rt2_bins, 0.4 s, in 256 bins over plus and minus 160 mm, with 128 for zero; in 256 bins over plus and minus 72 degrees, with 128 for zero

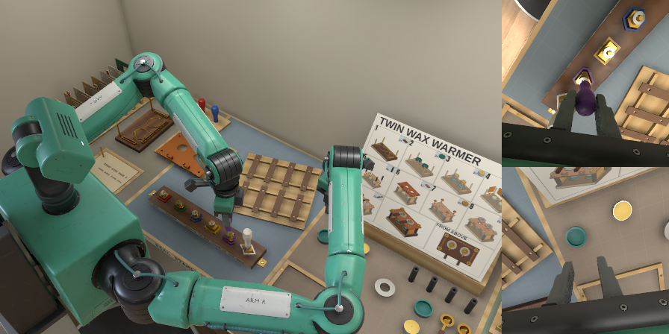R 603 -362 145, 0 0 -100, 0 -100 0, 32. L 401 -150 118, 0 0 -100, 79 61 0, 25. Base. Camera -100 -763 1166, 47 49 -73, 71 -70 -1

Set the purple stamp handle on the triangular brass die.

0 128 128 128 128 128 128 181 127 126 124 127 128 129 219 128 128 128
